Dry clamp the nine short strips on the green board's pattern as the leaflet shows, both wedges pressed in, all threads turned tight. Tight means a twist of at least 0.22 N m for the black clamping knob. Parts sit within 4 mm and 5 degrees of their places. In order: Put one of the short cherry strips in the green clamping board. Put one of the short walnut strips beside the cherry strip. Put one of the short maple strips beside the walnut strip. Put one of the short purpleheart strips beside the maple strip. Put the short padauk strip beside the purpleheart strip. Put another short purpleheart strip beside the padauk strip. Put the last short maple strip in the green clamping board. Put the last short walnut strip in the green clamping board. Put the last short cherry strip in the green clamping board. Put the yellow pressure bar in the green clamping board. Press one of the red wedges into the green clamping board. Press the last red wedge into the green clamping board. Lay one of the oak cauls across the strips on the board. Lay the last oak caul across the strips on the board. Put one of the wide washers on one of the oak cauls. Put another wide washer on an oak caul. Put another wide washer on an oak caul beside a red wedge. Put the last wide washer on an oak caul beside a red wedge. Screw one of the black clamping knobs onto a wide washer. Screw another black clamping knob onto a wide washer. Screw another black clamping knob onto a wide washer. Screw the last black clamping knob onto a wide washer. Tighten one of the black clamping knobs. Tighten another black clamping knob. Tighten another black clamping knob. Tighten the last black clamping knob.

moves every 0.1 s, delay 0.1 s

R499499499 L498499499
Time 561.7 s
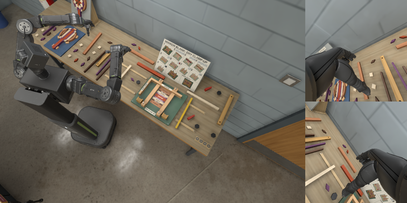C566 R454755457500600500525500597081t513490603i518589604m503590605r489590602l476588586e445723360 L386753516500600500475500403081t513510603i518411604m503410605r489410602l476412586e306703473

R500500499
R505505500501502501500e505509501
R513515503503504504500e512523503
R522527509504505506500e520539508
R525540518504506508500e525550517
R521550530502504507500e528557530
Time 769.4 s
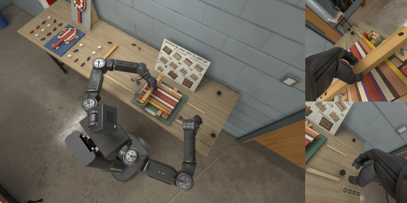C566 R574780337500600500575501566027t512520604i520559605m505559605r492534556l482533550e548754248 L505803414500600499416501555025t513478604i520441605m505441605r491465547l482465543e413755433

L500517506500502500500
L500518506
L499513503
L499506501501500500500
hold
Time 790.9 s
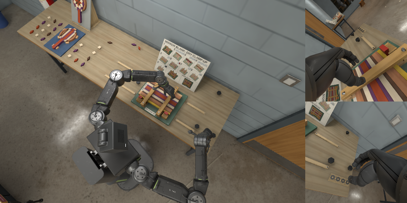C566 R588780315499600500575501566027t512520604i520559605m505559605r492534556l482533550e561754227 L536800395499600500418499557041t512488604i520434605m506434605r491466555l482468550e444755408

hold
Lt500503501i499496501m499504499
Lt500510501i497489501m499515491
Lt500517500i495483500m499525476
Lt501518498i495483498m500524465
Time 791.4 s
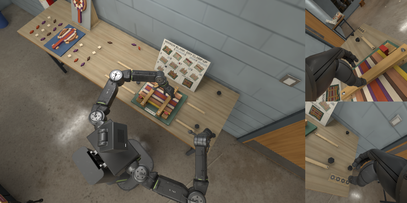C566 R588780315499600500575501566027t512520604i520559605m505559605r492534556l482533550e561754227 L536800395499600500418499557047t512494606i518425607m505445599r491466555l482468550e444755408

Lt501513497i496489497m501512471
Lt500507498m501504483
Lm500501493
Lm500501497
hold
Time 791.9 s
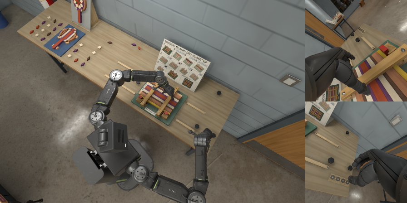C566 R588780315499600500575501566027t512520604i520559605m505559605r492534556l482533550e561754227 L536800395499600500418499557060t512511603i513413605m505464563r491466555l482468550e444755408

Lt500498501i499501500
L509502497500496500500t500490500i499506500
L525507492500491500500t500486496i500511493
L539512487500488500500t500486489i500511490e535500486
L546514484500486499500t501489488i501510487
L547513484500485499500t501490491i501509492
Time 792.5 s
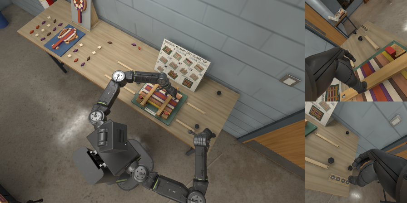C566 R588780315500600499575501566027t512520604i520559605m505559605r492534556l482533550e561754227 L543802393499600500413499550039t512496599i513426599m505464563r491466555l482468550e451755406

L547513484501485498500t501489496i501510496
L536510487501488498500t501491498i501509499
L521505492t500495499i500505500
Lt500499500i500504500
L500500500500499499500
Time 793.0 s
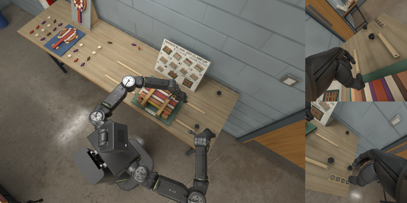C566 R588780315499600500575501566027t512520604i520559605m505559605r492534556l482533550e561754227 L561807386499600500406499533018t514482590i514440591m505464563r491466555l482468550e465757398

Lt500499500i500502500
Lt500498500i500501500
Lt500497499i501504499m500500499r500500499 B500497497
Lt500499500i500501500m500499500r500499500 B500488490
Lt501496499i501504499m500500499r500500499l500499499 B499475481
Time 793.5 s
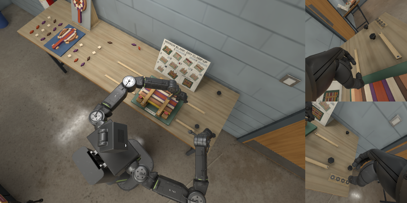C566 R588780315500600499575501566027t512520604i520559605m505559605r492534556l482533550e561754226 L562808386500600500406500533014t514480590i514443591m505464562r491466555l482468550e466757397

Lt500499500i499498500m500500501r500500501l500499500 B498463473
Ll500500501 B497454466
B497447460
B496444457
B496443456
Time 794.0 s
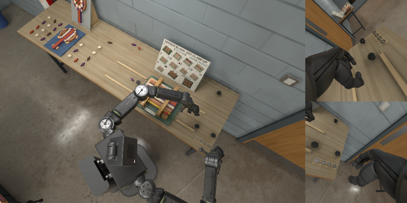C566 R603780282499600500582501557027t512520604i520559605m505559605r492534556l482533550e566754197 L584808356500600500410500543013t514478590i514443591m505464563r491466556l482467550e490757377

B496445458
B497450462
B498458468
B499469475
B499481485
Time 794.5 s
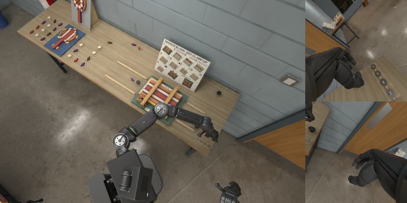C566 R618780232499600500590501544027t512520604i520559605m505559605r492534556l482533550e568754153 L611807308500600500417500556013t514479590i514442591m505464563r491466556l482467550e522757343

B499492494
hold
hold
hold
hold
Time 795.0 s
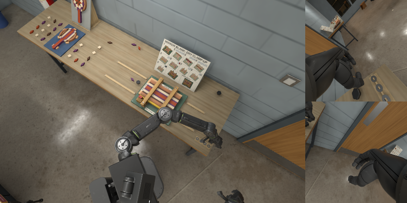C566 R618780228500600499591501542027t512520604i520559605m505559605r492534556l482533550e568754150 L613807304500600500418500558013t514479590i514442591m505464563r491466556l482467550e524757341

hold
hold
hold
hold
hold
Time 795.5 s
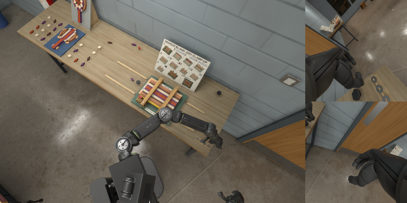C566 R618780228499600500591501542027t512520604i520559605m505559605r492534556l482533550e567754150 L613807303500600500418500558013t514479590i514442591m505464563r491466556l482467550e524757341

hold
L498515502
L498531504500499500500
L498544506
L499544506
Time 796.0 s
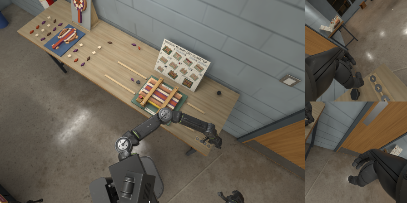C566 R618780227499600500591501542027t512520604i520559605m505559605r492534556l482533550e567754150 L613814304500600500418500557013t514479590i514442591m505464563r491466556l482467550e524762340

L499531504500499500500
hold
hold
L498500500
hold
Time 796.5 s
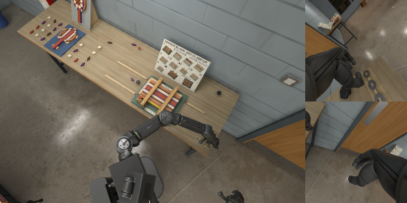C566 R618780227499600500591501542027t512520604i520559605m505559605r492534556l482533550e567754150 L613824305500600500418500557013t514479590i514442591m505464563r491466556l482467550e524766339

hold
hold
L498499501
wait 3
L498510501500500499500
L498521501e502510495
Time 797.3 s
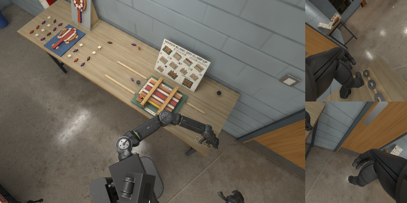C566 R618780228499600500591501542027t512520604i520559605m505559605r492534556l482533550e567754150 L613824305500600500417500557013t514479590i514442591m505464563r491466556l482467550e524766339

L498528501
L498525500
L498519500
L498513500
L498507500
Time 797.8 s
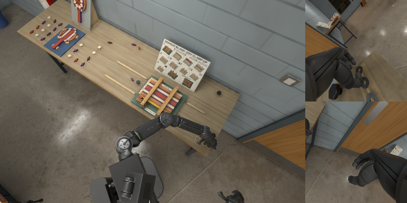C566 R618780228499600500591501542027t512520604i520559605m505559605r492534556l482533550e567754150 L613835306500600500418500557013t514479590i514442591m505464563r491466556l482467550e525772337

hold
hold
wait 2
L499500501
hold
L498502501
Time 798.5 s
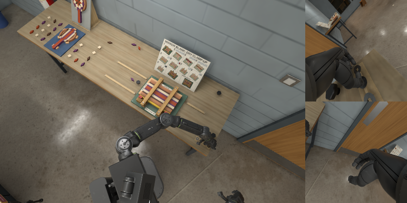C566 R618780228499600500591501542027t512520604i520559605m505559605r492534556l482533550e567754150 L613836306500600500418500557013t514479590i514442591m505464563r491466556l482467550e525773337

L498502501
hold
L498500501t500498501i500502501
L498499500t501496501i501505501
hold
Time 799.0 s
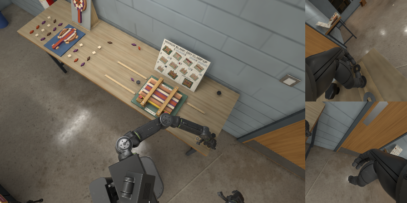C566 R618780227499600500591501542027t512520604i520559605m505559605r492534556l482533550e567754150 L613836306500600500417500557011t514477590i514443592m505464563r491466556l482467550e525773337

Lt500497500i500504500
Lt500499499i500503499m500500499r500500499l500500499
Li500503498m500500497r500500498l500500498
Lt501497498i501504498r500500497
Lm500500497l501500498
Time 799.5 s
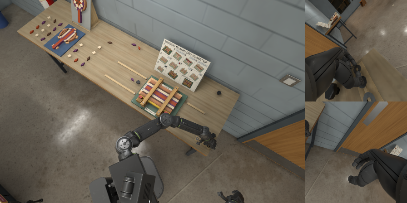C566 R618780228499600500591501542027t512520604i520559605m505559605r492534556l482533550e567754150 L613836306500600500418500557010t514477591i514445592m505463560r492466554l482467549e525773337

Lt500497499m500500497r500500498l501499498
hold
hold
L498495500r500499499l500500499
L499489501
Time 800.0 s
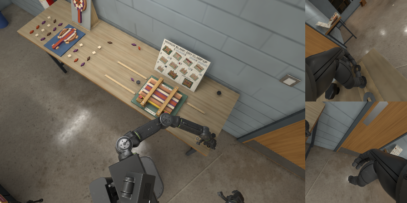C566 R618780228499600500591501542027t512520604i520559605m505559605r492534556l482533550e567754150 L613836306500600500417500556010t514477591i515445592m505463558r492466552l482466547e524773337

L498474502
L496461505500499500500
L488459518500495500500
L480466535500490500500e478476531
L473477550500487500500e469481536
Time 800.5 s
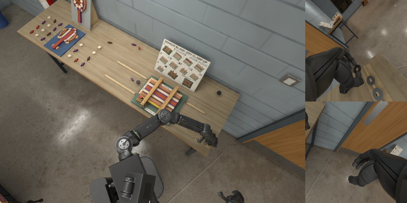C566 R618780227499600500591501542027t512520604i520559605m505559605r492534556l482533550e567754150 L611824309501600500416500554010t514477591i515445592m505463557r492465551l482467546e523767341

L469485558500485500500e464484536
L467490561500484501500e462487533
L467492561500484501500e460491530
L467492561499484501500e462493526
L467492561500484500500e462494523
